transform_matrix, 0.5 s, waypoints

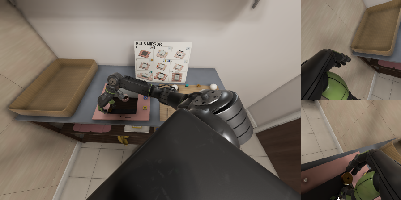R 492 -85 47, 1 0 -100, 18 98 0, 36, tips 15 22 124, 24 73 125, 6 72 125, -10 41 62, -22 40 56. L 441 274 450, 0 0 -100, -100 0 0, 96, tips 15 12 123, 21 -106 124, 4 -106 125, -13 -107 122, -28 -104 102. Base. Head -44 55. Camera 75 -49 619, 41 -40 -82, -69 -72 0
right matrix: -0.984 0.175 0.006 0.492 0.175 0.984 0.003 -0.085 -0.005 0.004 -1.000 0.047; gripper: 0.036; thumb: 0.015 0.022 0.124; index: 0.024 0.073 0.125; middle: 0.006 0.072 0.125; ring: -0.010 0.041 0.062; little: -0.022 0.040 0.056
left matrix: 0.000 -1.000 -0.003 0.441 -1.000 0.000 -0.002 0.274 0.002 0.003 -1.000 0.450; gripper: 0.096; thumb: 0.015 0.012 0.123; index: 0.021 -0.106 0.124; middle: 0.004 -0.106 0.125; ring: -0.013 -0.107 0.122; little: -0.028 -0.104 0.102
base: 0.000 0.000 0.000
head: -0.768 0.961

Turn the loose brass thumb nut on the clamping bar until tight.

right matrix: -0.985 0.174 0.006 0.475 0.174 0.985 0.003 -0.071 -0.006 0.004 -1.000 0.044; gripper: 0.033; thumb: 0.015 0.023 0.124; index: 0.024 0.071 0.125; middle: 0.006 0.071 0.125; ring: -0.010 0.041 0.065; little: -0.022 0.040 0.059
left matrix: 0.000 -1.000 -0.002 0.442 -1.000 0.000 0.000 0.275 0.000 0.002 -1.000 0.450
base: 0.000 0.000 0.001
head: -0.765 0.961
